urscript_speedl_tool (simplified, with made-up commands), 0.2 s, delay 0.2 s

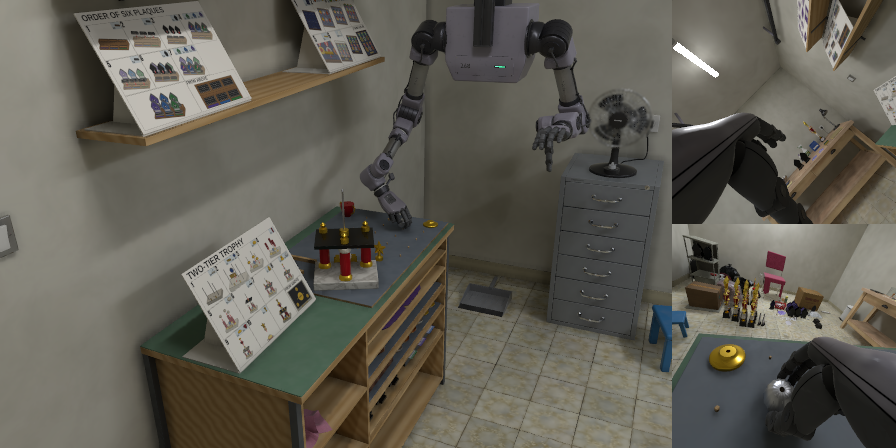R 223 936 2255, 25 95 18, 54 1 -84, 40, tips 15 18 124, 23 73 125, 5 72 126, -11 40 66, -27 38 59. L 596 548 1783, -32 65 -69, 48 73 48, 96, tips 15 12 123, 26 -105 124, 5 -106 125, -16 -106 122, -40 -102 103. Base. Camera 975, -2 38 92, 100 4 0

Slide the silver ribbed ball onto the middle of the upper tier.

right: speedl(in_tool([0.015, -0.001, -0.046, 0.00, 0.00, 0.00]), a=5)
right: rq_move(196)
right: set_thumb([0.000, 0.006, -0.001])
right: set_index([0.000, -0.007, -0.001])
right: set_middle([0.000, -0.006, -0.002])
right: set_ring([0.000, 0.000, -0.012])
right: set_little([0.000, 0.000, -0.006])
left: speedl(in_tool([0.000, 0.000, 0.000, 0.00, 0.00, 0.00]), a=5)
left: rq_move(0)
left: set_thumb([0.000, 0.000, 0.000])
left: set_index([0.000, 0.000, 0.000])
left: set_middle([0.000, 0.000, 0.000])
left: set_ring([0.000, 0.000, 0.000])
left: set_little([0.000, 0.000, 0.000])
set_base([0.000, 0.000, 0.00])
